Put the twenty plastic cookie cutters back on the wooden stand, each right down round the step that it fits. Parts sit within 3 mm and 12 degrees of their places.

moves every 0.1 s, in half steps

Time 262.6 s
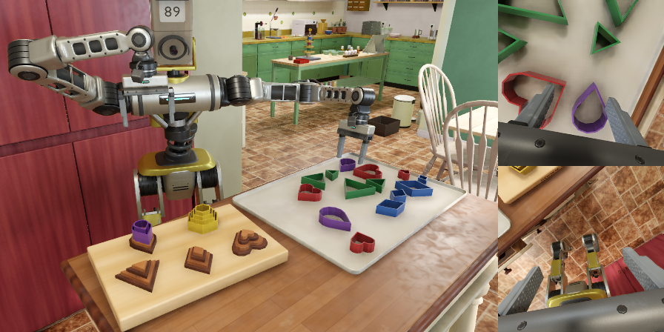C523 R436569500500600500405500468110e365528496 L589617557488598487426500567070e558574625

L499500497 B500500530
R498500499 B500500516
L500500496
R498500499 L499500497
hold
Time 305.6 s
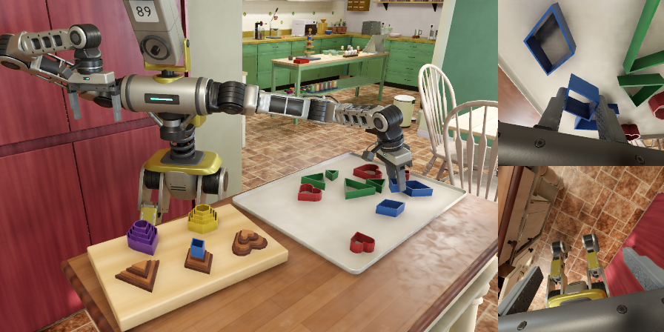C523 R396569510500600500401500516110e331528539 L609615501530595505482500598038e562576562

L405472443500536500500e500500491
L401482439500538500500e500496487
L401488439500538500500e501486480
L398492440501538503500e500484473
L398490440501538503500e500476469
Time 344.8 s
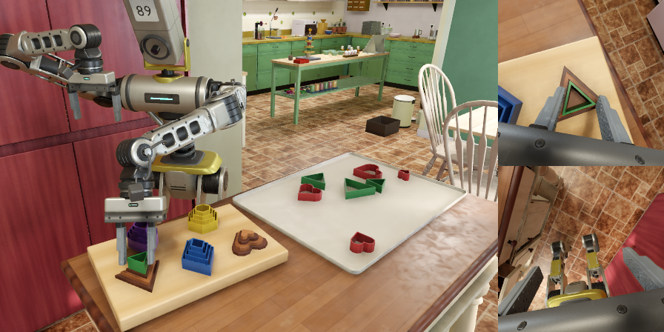C523 R397569510500600500401500515110e331528538 L446612407502590456400500495044e485557490

L504450502
L512436508
L534450526500504500500e562454510
L561474545500506500524e603454517
L581494557500508500500e626466528
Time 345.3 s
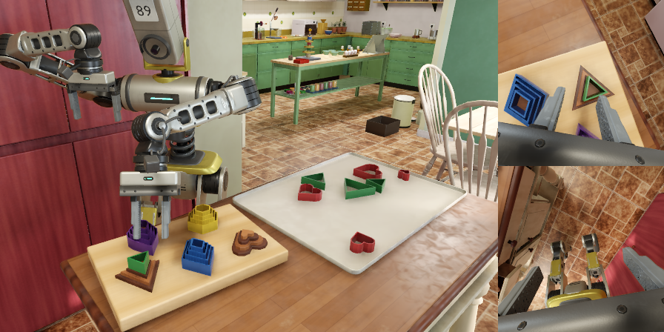C523 R396569510500600500401500515110e331528538 L455601413501590456400500497044e497548493

L588504565500508500500e627478537
L590510570500508500500
L592510571502510501500
L593510569503510499500
L593510569503510499500
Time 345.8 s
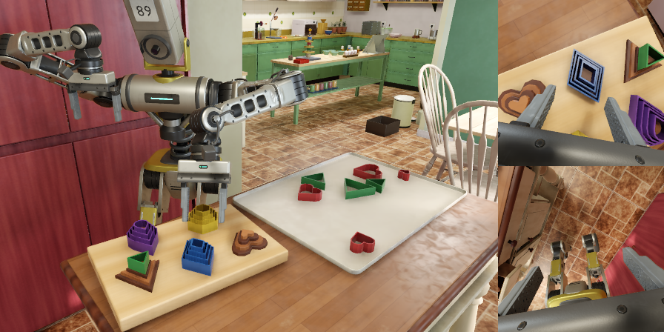C523 R397569510500600500401500515110e331528538 L479603432498590456400500506068e529546505

L593510569500510500500
L593512569500508500500e588522580
L594510568501508498500e577526584
L591510569503510499500e572538590
L593512569502510501500e563548595
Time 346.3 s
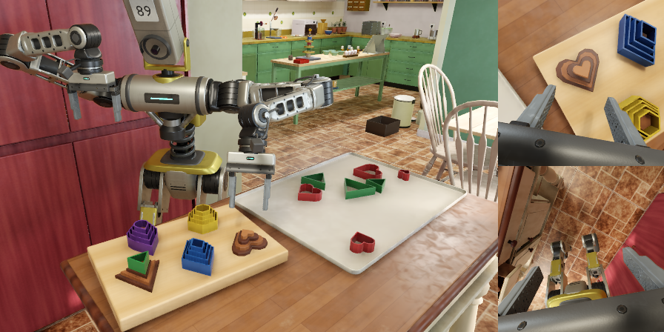C523 R396569510500600500401500515110e331528538 L504605450494590456401500515068e552553527

L594510568500510500500
L593510569501508498500
L591510569501508498500
L592510567502508501500
L592510567502510501500
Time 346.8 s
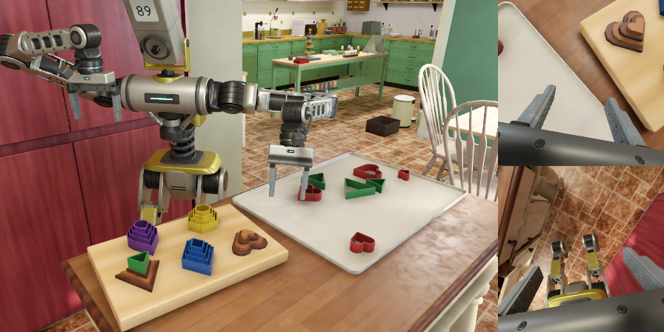C523 R397569510500600500401500515110e331528538 L528608468490590457403500523068e562570555

L594510568500510500500
L593510569501508498500e491558587
L591510569501508498500e485552573
L590508566500510500500e482544565
L592510567500510500500e482534556
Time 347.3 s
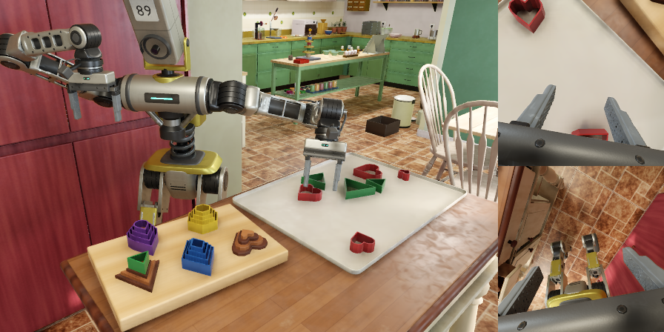C523 R396569510500600500401500515110e331528538 L553610487486589458405500532068e559584576

L593510569501510498500e483524549
L593510569501508498500e484516541
L591508569501508498500e487512531
L591510569503510499500e490510520
L592510567500510500500
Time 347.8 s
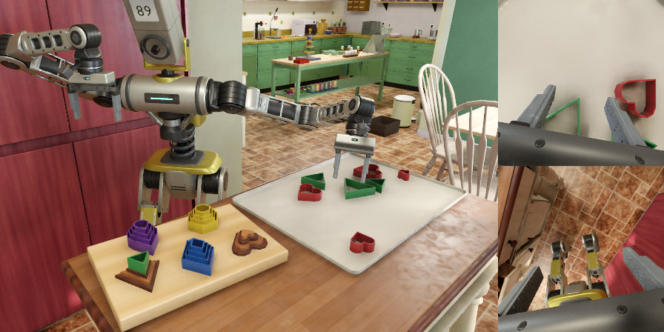C523 R396569510500600500401500515110e331528538 L575612504483590459408500539068e555589587

L592510567500510500500
L591510569501508498500
L584512561501508498500
L575516552501508498500
L555518538
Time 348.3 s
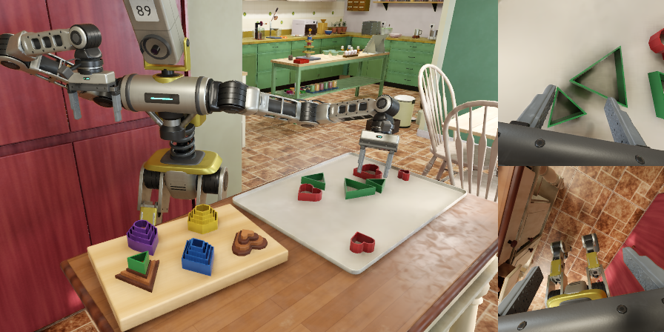C523 R397569510500600500401500515110e331528538 L599616522479589460411500547068e556586587

L533518523501502498500
L515512510501502498500
hold
hold
L500502500
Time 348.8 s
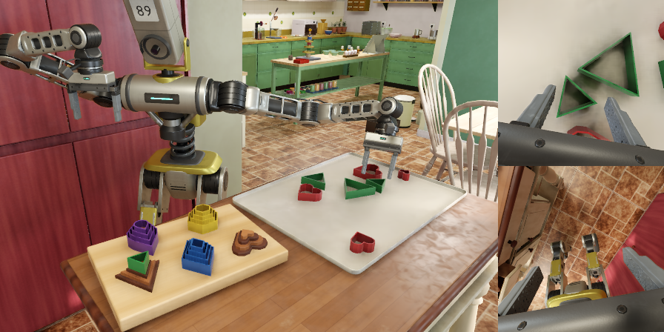C523 R396569510500600500401500515110e331528538 L602618524479590461412500547068e557585587

L500508500
L500518500502498501500
L500528500
L500534500e493518501
L500530500
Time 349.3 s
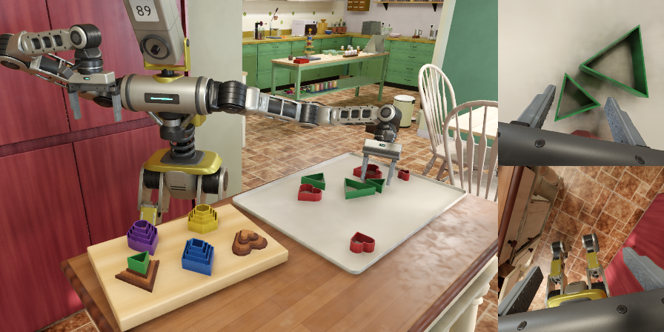C523 R396569510500600500401500515110e331528538 L602623524479590462412500547068e556587587

L500520500
L500510500
hold
hold
L500500500500500500484
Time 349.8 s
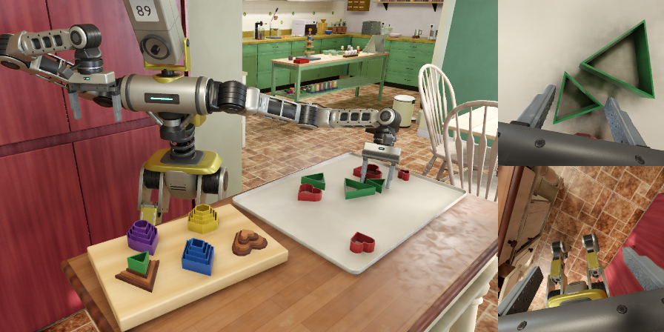C523 R397569510500600500401500515110e331528538 L602626524479590461412500547068e556589587

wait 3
L500500500500500500496
hold
hold
L500488500
L498474499
L492452494
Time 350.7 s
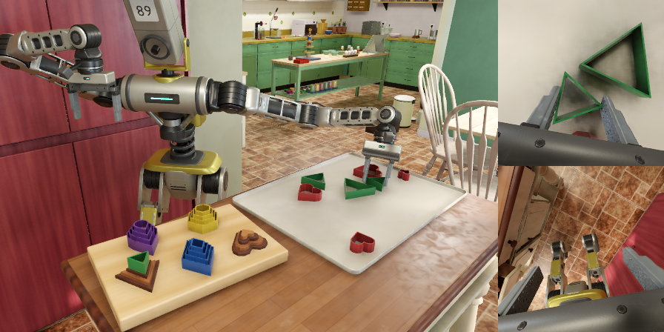C523 R397569510500600500401500515110e331528538 L602624524479590461412500547055e556588587

L482438487500498500500
L455442465500496500500
L427458445500494500500
L412474435500492500500e495516502
L408484433500490500500
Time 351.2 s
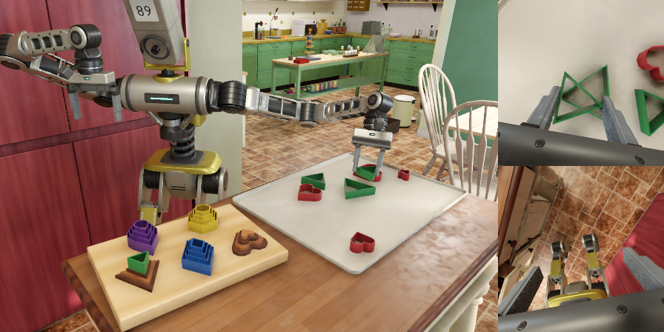C523 R396569510500600500401500515110e331528538 L588611513482590461410500543055e556587588

L407490431499490502500
L407490431499492502500
L407490431497492501500e508498475
L407492431497492501500e510494469
L408492429499490502500e515484460
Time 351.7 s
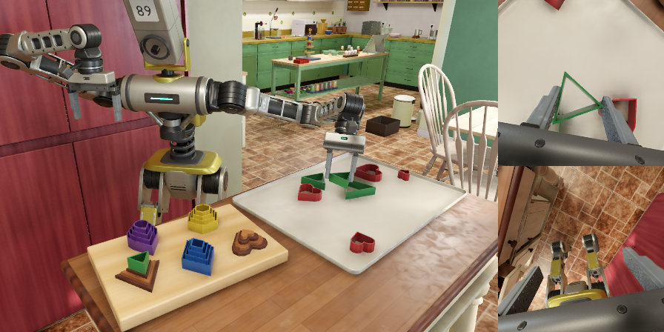C523 R397569510500600500401500515110e331528538 L563609495485590459406501535055e557587583

L409492431500490500500e517476451
L407490431500492500500e518468444
L407490431499492502500e516464434
L409490431499490502500
L409490431500490500500
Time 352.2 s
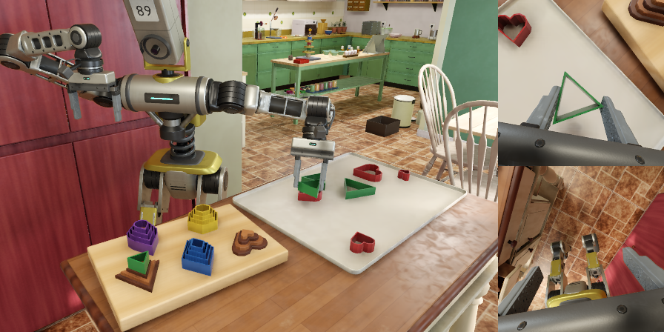C523 R397569510500600500401500515110e331528538 L539606476489590458404500527055e562578567

L408492433500490500500
L408490433499490502500
L409490431499492502500
L409490431500492500500
L409492431498490499500
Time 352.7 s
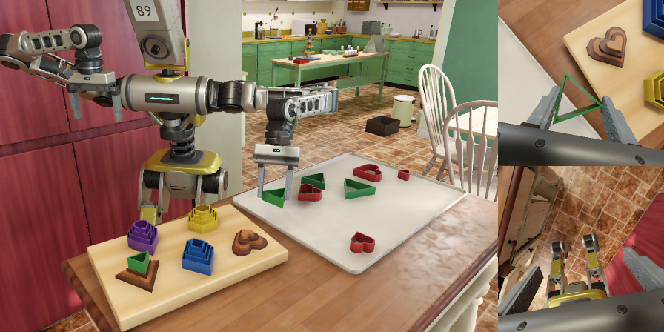C523 R397569510500600500401500515110e331528538 L514604458492590458402500519055e559561541

L409490431497490501500e450442402
L409490431499492502500
L409488431500492500500
L406490432500490500500
L406490432497490501500
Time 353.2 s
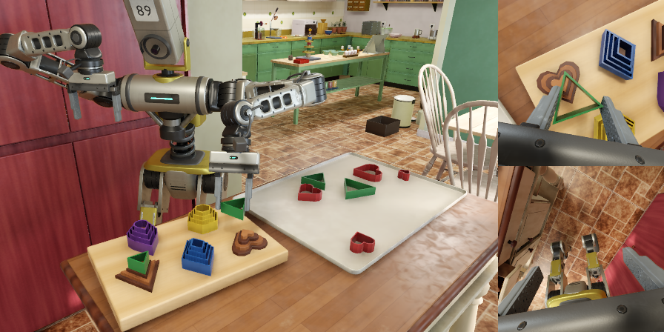C523 R397569510500600500401500515110e331528538 L490602440496590457400500510055e542548516

L409490431497492501500e409476427
L409490431500492500500e401480434
L409490431500490500500e394488440
L408492433498490499500
L409492431498492499500
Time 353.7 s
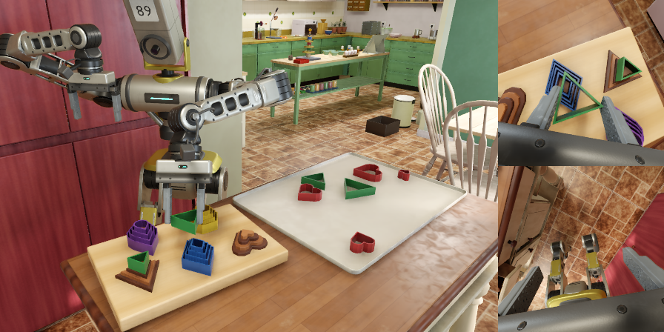C523 R396569510500600500401500515110e331528538 L465599422500590457400500501055e515544498

L411494432498492499500
L421504439497492501500
L435512451497494501500
L460518467
L482518482500498500500
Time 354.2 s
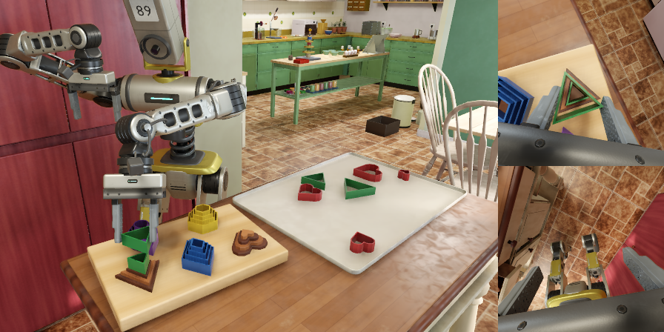C523 R396569510500600500401500515110e331528538 L446601408502590456400500495055e486551491

L497512492
hold
hold
hold
hold
L501512498
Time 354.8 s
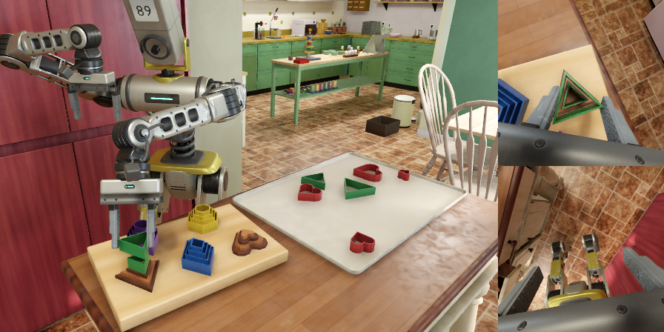C523 R396569510500600500401500515110e331528538 L445603407502590456400500494055e484553491

L501524498
L501532498
L501530498
L500532500
L500532500
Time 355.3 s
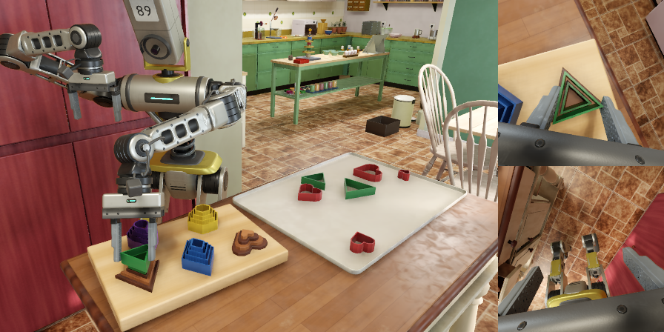C523 R397569510500600500401500515110e331528538 L445610407503590456400500494055e484557491

L500526500e500506500
L502520501
L500512500
L500510500500500500510
L500504500500500500507
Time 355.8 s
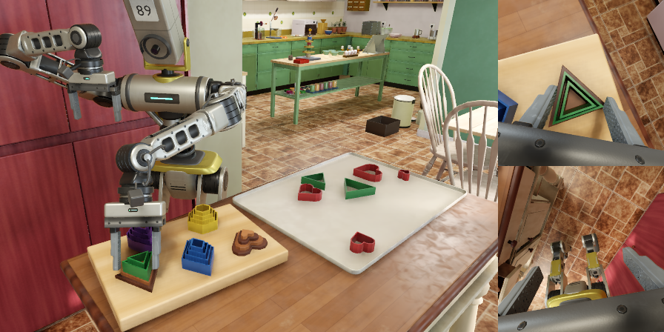C523 R397569510500600500401500515110e331528538 L446615406502590456400500494065e484558490

hold
hold
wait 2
L500490500
L500476500
L500456500
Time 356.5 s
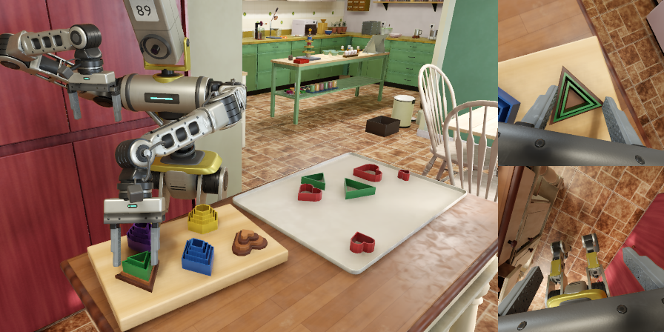C523 R396569510500600500401500515110e331528538 L446612407502590456400500494062e484557490

L505444503500498500500
L533448523502488501500
L566464547502480501491e588448511
L589484563504472502500
L597500571506470501500
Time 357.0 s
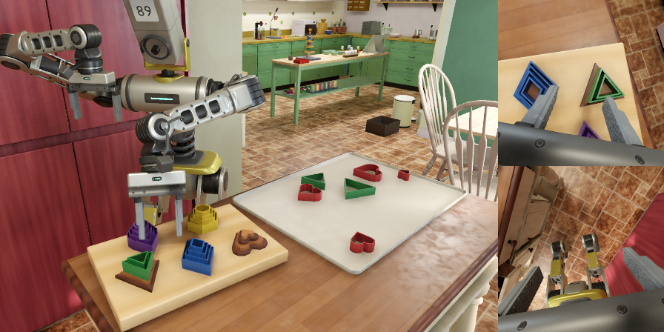C523 R397569510500600500401500515110e331528538 L460602417508591458402499479062e499547493

L598508572506470501500
L599510570504468500500
L599510570504468502500e586482542
L598508572506468501500e582488546
L597508571505468503500e579500547
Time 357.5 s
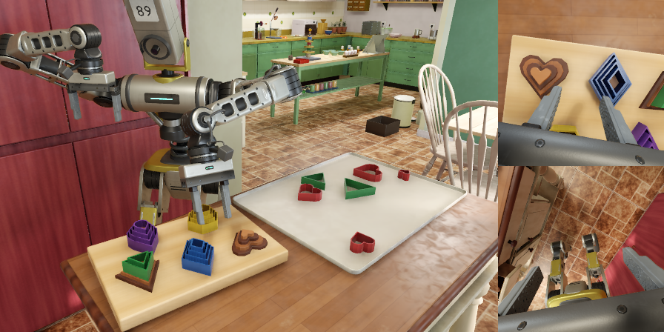C523 R396569510500600500401500515110e331528538 L485604436518592466412499452053e524543503

L597510571505470503500e579504554
L599510570505470503500e575510556
L599508570505468503500
L597508571504468502500
L595508570504470502500
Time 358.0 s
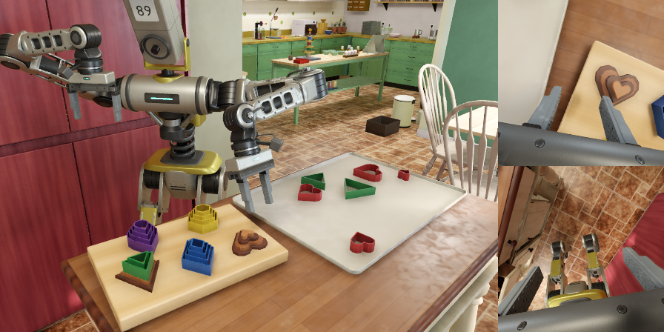C523 R397569510500600500401500515110e331528538 L511606454524594474429499430053e545547520

L595508570504470502500
L597508569504470502500
L596508569504470502500
L596508569504470502500
L596506569503470504500
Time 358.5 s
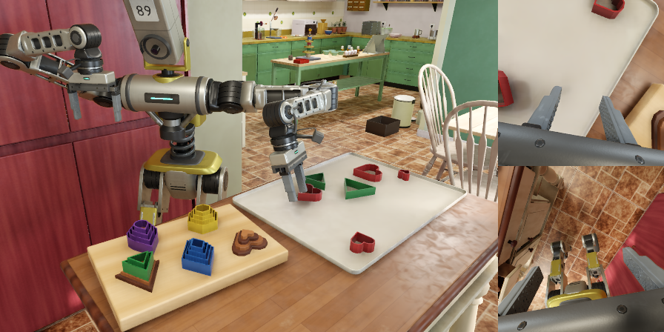C523 R396569510500600500401500515110e331528538 L537608473527595484451499413053e559560541

L596506569503470504500
L596508569503470504500
L594508568503470504500
L594506568503470504500
L594506568503470504500
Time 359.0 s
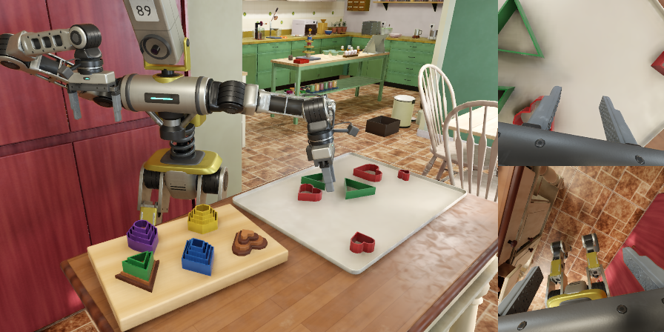C523 R396569510500600500401500515110e331528538 L559610489526596492473499404053e562575561

L594508568501470503500e497516565
L596508569502470501500e497496561
L596506569502470501500e497482556
L595506566501470503500
L593506565500470504500
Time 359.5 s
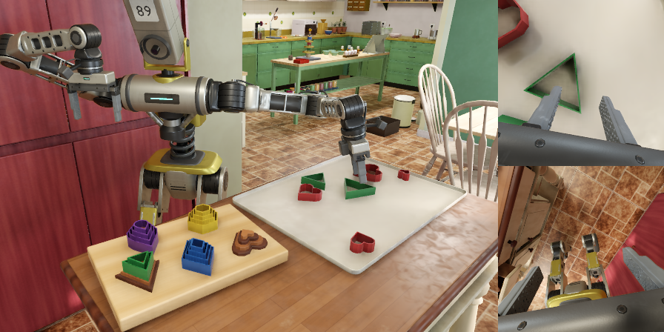C523 R396569510500600500401500515110e331528538 L587612509524597501504500400053e561576577

L593506565500470504500
L594506568499472502500
L594508568499472502500
L594508568499470502500e499504502
L592506567501470503500
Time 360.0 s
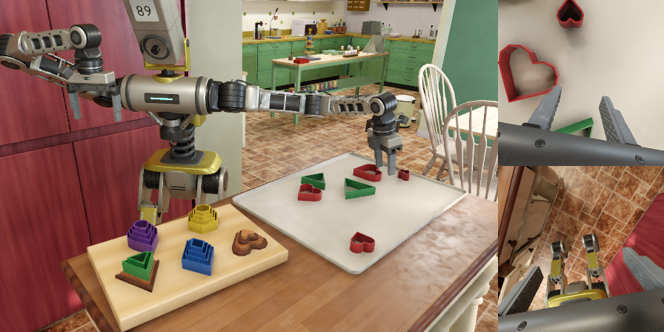C523 R396569510500600500401500515110e331528538 L612614528519598506531500405053e560577581

L591508564499472502500
L586508562499474502500
L572512553499476502500
L559514540499482502500
L540514524500488500500
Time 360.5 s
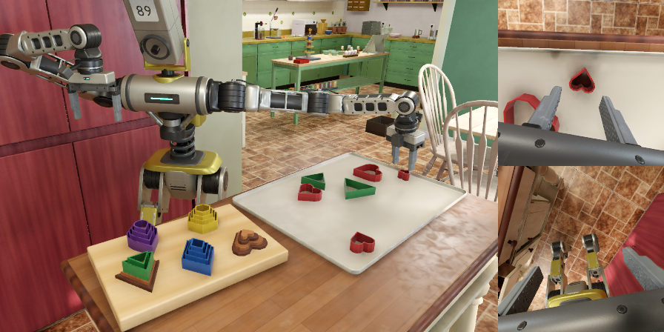C523 R397569510500600500401500515110e331528538 L631617542514599509550500414053e562573575

L521512512
L508508502
L503502499
L501500498
hold
L500502500
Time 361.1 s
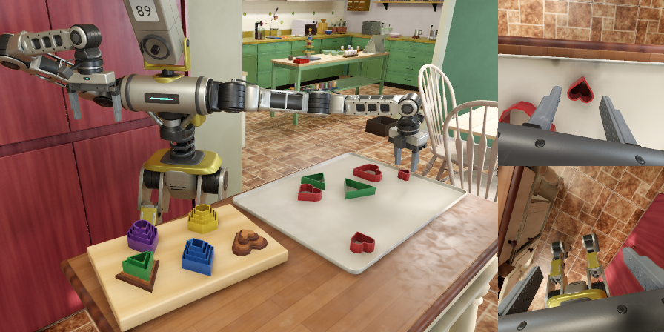C523 R396569510500600500401500515110e331528538 L633618543515598509551500414053e562573573

L501510498500498500500
L501520498
L501530498
L500534500
L500530500498500499500
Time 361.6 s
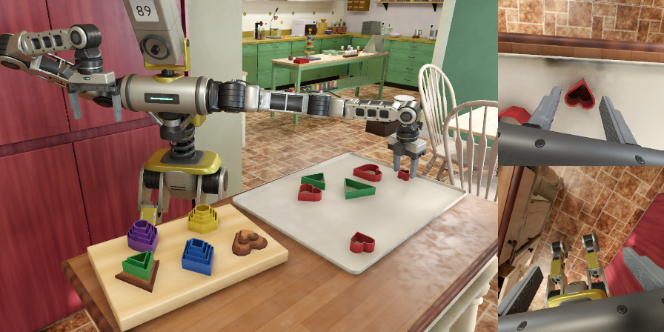C523 R397569510500600500401500515110e331528538 L633625543515598509552500414053e562574573

L499520502
L499510502
hold
hold
L501500498500500500484
